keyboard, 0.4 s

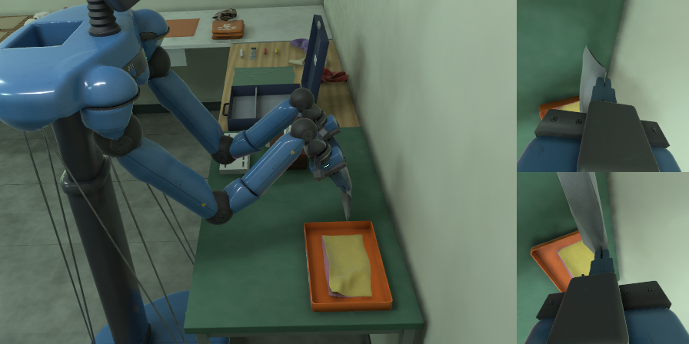R 212 888 1220, 54 84 -2, 84 -54 -2, 2. L 219 888 1411, 54 84 -1, 84 -54 -3, 2. Base. Camera 1070, -3 56 83, 100 5 0

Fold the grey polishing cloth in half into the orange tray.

R> d6 s53 l3 L> d4 s51 l3
